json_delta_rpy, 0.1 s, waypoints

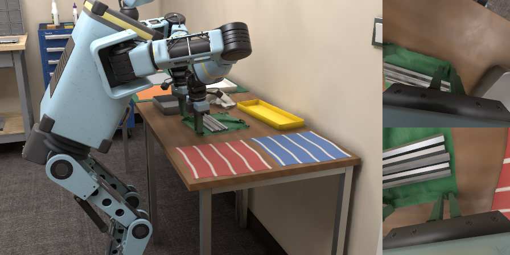R 351 -90 804, 5 8 -100, 12 -99 -7, 14. L 339 60 820, 6 -6 -100, -17 98 -7, 19. Base. Camera -146 -1612 1381, 28 90 -34, 95 -30 -1

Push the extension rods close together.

{"right": {"position": {"x": 0.7, "y": -4.4, "z": 16.0}, "rotation": {"roll": 2.4, "pitch": 1.1, "yaw": 0.0}}, "left": {"position": {"x": 5.7, "y": -1.8, "z": 16.0}, "rotation": {"roll": 0.2, "pitch": 1.9, "yaw": 8.7}, "grip": 0.23}}
